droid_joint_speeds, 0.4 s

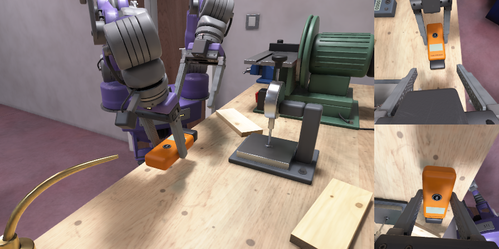R joints 4 49 92 15 99 -133, 610 -154 72, -22 27 -94, -76 -65 -1, 51. L joints -17 13 106 19 57 -39, 538 -69 147, 37 -43 -83, -76 -65 0, 80. Torso joints 322. Camera 1059 -289 328, -86 33 -39, 37 93 -2

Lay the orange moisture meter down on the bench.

[-0.02, 0.08, 0.29, -0.02, 0.01, 0.02, 0.48, 0.04, -0.15, -0.14, 0.02, 0.01, -0.04, 0.00, 0.000]
